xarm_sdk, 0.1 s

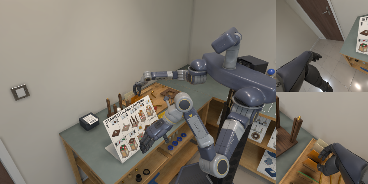R 408 -603 142, 0 0 -100, 50 -86 0, 16, tips 15 31 124, 24 62 125, 6 62 125, -10 40 66, -21 39 60. L 535 209 362, 0 0 -100, -100 0 0, 96, tips 15 12 123, 21 -106 124, 4 -106 125, -13 -107 122, -28 -104 102. Base. Camera 733 759 963, -20 -84 -49, -96 26 -4
right.set_servo_cartesian([408.3, -602.7, 142.1, -179.9, 0.1, 30.2])
right.set_gripper_position(143)
right.move_thumb(15.2, 31.2, 123.9)
right.move_index(24.0, 62.3, 125.5)
right.move_middle(6.5, 62.4, 125.3)
right.move_ring(-9.9, 40.2, 66.0)
right.move_little(-21.5, 39.0, 59.9)
left.set_servo_cartesian([534.8, 209.2, 362.2, 179.9, 0.1, -90.0])
left.set_gripper_position(850)
left.move_thumb(15.0, 12.0, 123.1)
left.move_index(21.1, -105.7, 124.2)
left.move_middle(4.0, -106.2, 125.3)
left.move_ring(-12.5, -106.9, 121.6)
left.move_little(-28.1, -104.4, 102.2)
base.move(0.0, 0.0, 0.0)

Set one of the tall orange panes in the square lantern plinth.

right.set_servo_cartesian([408.6, -602.8, 135.0, -179.9, 0.0, 30.2])
right.set_gripper_position(139)
right.move_thumb(15.3, 31.1, 123.9)
right.move_middle(6.5, 62.2, 124.8)
right.move_ring(-10.7, 40.2, 65.8)
right.move_little(-21.2, 38.9, 60.4)
left.set_servo_cartesian([534.8, 209.1, 362.2, 179.9, 0.1, -90.0])
base.move(0.1, -0.1, 0.0)
